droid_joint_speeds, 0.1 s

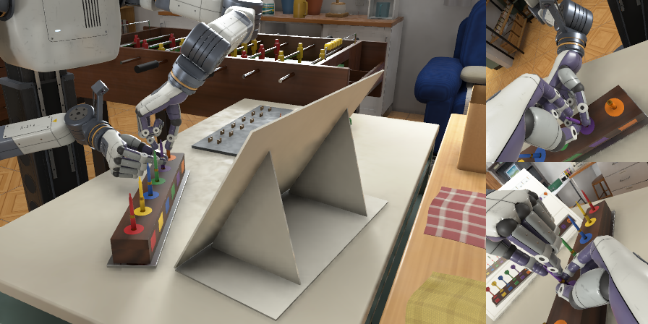R joints -13 17 -42 122 -60 -52 145, 452 -53 73, 77 58 -28, 60 -80 -1, 0, tips 15 38 124, 17 55 125, 6 45 63, -10 43 56, -22 42 51. L joints 78 12 -88 77 115 -82 -84, 457 -51 108, 1 1 -100, 83 56 1, 5, tips 15 -33 124, 16 -61 126, 6 -44 74, -10 -40 66, -21 -39 59. Torso joints 656. Base. Camera 1149 -628 448, -58 71 -40, 77 63 0

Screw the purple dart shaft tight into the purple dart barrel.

[0.01, 0.00, 0.00, 0.02, 0.02, -0.01, -0.03, 1.00, 0.000, 0.000, 0.000, 0.000, 0.000, 0.000, 0.000, 0.000, 0.000, 0.000, 0.000, 0.000, 0.000, 0.000, 0.000, 0.05, 0.56, -0.14, 0.90, -0.62, 1.27, 2.07, 0.95, 0.000, 0.000, 0.000, 0.000, 0.000, 0.000, 0.000, 0.000, 0.000, 0.000, 0.000, 0.000, 0.000, 0.000, 0.000, -0.007, 0.000, 0.000, 0.00]
